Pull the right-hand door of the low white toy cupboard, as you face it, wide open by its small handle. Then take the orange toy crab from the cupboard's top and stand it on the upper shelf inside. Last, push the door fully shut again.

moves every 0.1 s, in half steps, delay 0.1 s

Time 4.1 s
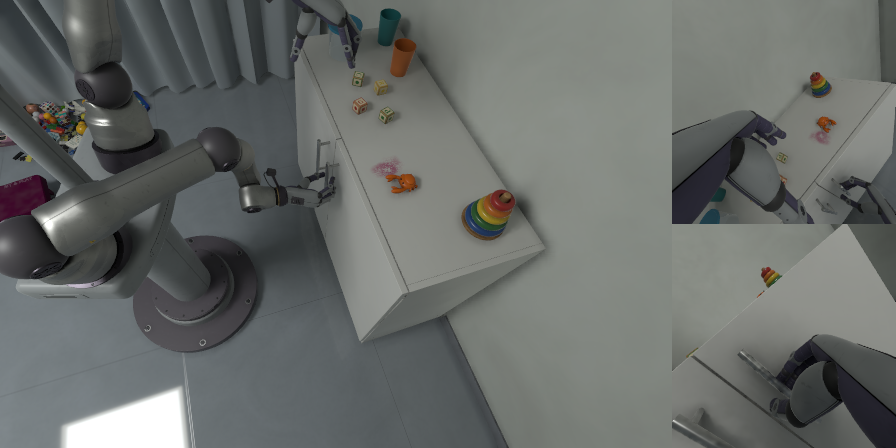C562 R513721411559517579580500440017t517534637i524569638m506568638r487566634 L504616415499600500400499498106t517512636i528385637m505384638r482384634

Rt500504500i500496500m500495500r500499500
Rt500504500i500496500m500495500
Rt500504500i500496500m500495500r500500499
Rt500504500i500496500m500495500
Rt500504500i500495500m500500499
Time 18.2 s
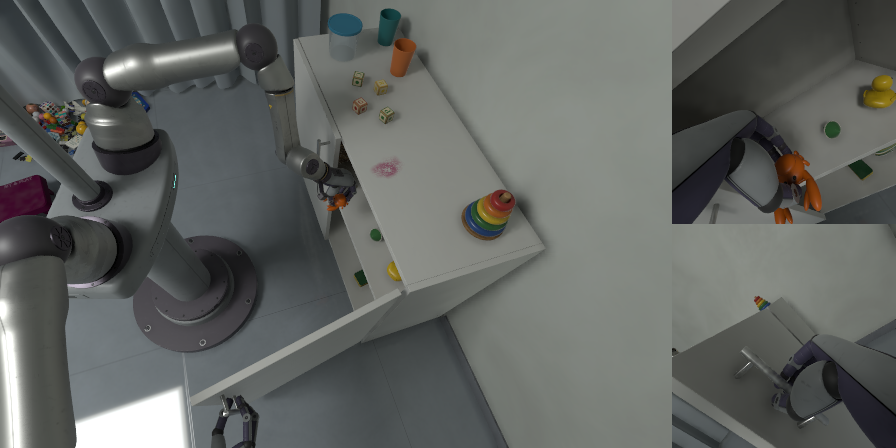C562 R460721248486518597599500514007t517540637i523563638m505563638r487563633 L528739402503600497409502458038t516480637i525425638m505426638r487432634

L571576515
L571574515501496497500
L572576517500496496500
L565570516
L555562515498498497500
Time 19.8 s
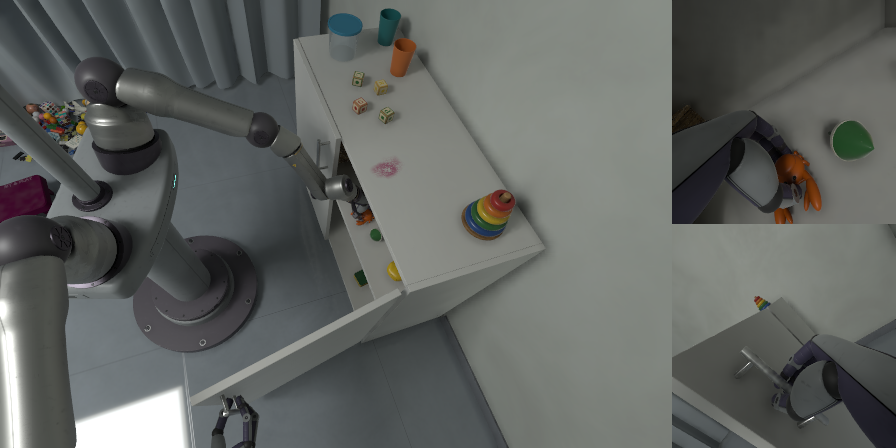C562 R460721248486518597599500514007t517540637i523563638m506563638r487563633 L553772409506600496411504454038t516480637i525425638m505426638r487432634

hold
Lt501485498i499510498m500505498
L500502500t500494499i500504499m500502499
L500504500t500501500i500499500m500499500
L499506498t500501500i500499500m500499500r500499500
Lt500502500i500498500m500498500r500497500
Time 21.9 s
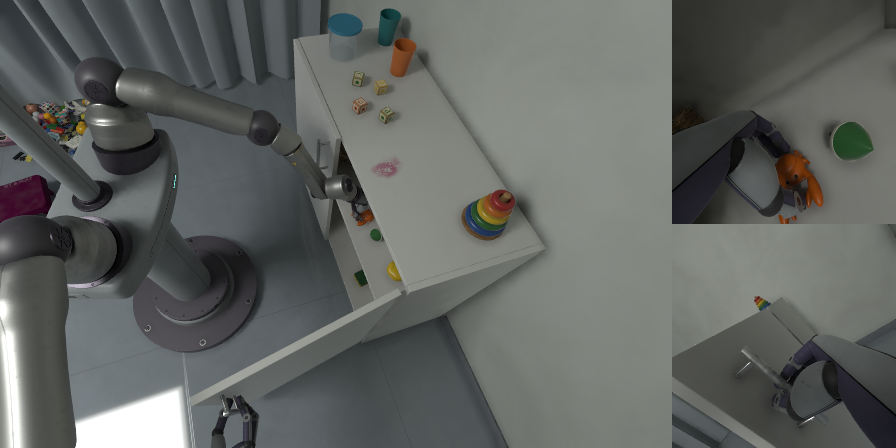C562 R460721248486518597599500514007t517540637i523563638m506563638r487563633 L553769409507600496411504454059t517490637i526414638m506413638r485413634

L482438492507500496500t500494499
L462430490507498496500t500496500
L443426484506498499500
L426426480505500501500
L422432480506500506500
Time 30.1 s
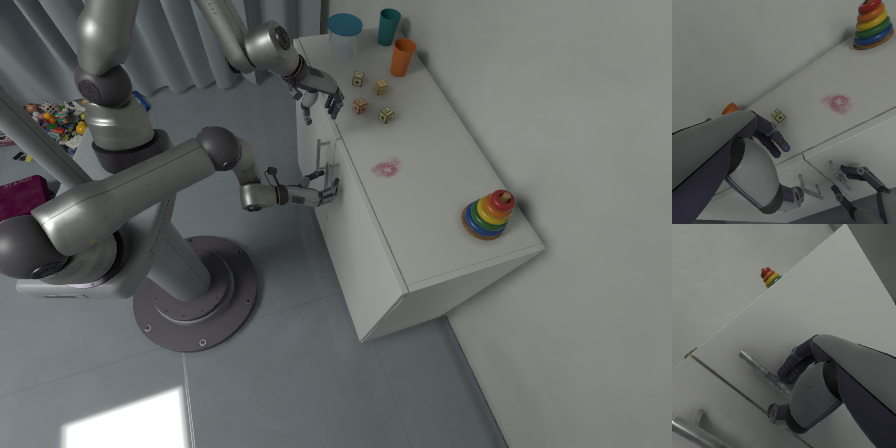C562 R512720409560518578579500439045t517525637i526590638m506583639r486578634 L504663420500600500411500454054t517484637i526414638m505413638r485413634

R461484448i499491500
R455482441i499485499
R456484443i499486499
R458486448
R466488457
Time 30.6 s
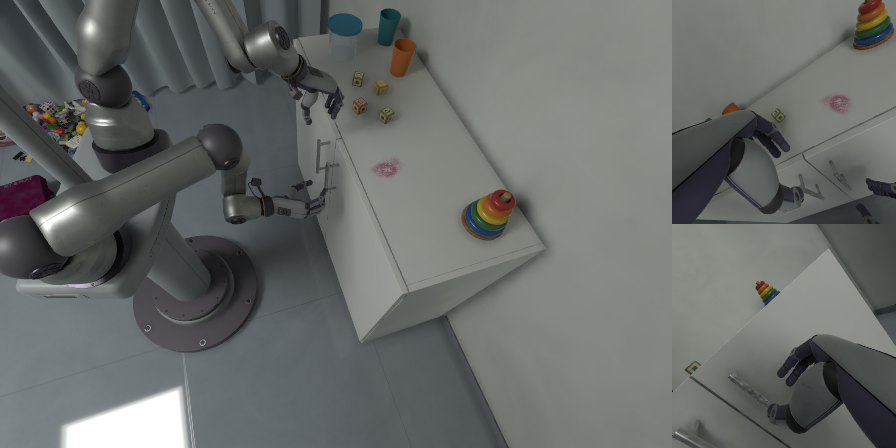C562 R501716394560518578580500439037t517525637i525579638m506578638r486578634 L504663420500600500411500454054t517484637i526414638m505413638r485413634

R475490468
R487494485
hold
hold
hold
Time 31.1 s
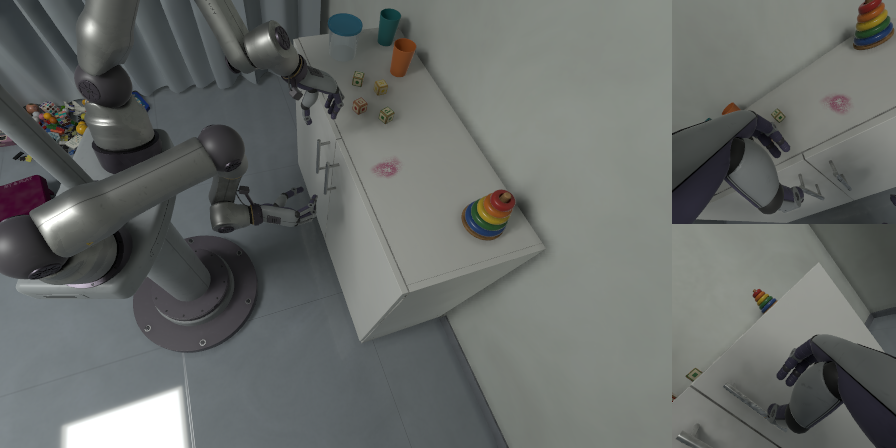C562 R496714389560517578580500439036t517525637i525578638m506578638r486578634 L504663420500600500411500454054t517484637i526414638m505413638r485413634

hold
hold
hold
hold
hold
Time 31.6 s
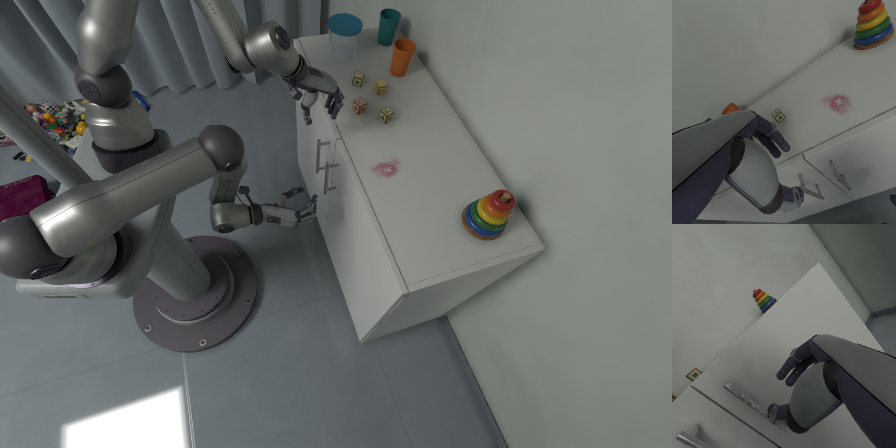C562 R497714389560517578580500439036t517525637i525578638m505578638r486578634 L504663420500600500411500454054t517484637i526414638m505413638r485413634

hold
hold
hold
hold
hold
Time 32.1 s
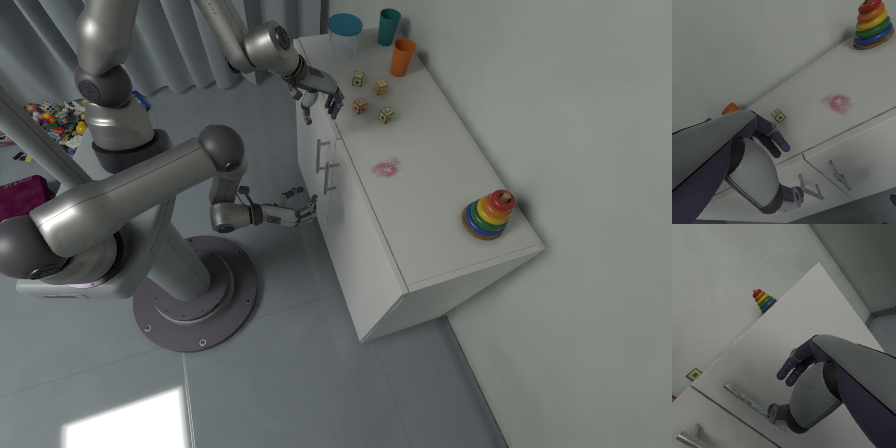C562 R497714389560517578580500439036t517525637i525578638m505578638r486578634 L504663420500600500411500454054t517484637i526414638m506413638r485413634

done
